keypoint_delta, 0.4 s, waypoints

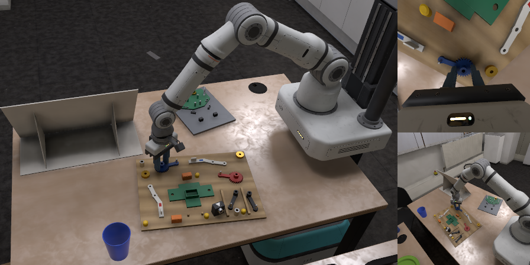R -62 1047 976, 0 100 0, -65 0 -76, 32. Base. Camera 1076, 4 67 74, 100 -6 0

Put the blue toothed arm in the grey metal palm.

R500499500480501477521501525 B500500500
